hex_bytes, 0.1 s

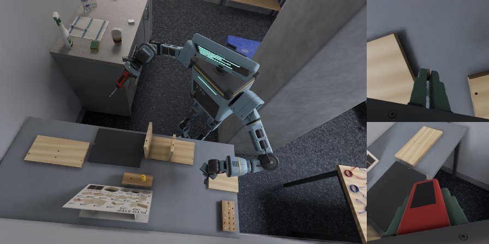R -262 936 796, -59 65 -48, -63 0 78, 42. L 341 1204 265, 1 100 -1, -80 2 60, 6. Base. Camera 2058, 13 87 48, 99 -15 0

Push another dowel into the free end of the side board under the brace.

800800800800800800B5C796919800800800800FFF800800800
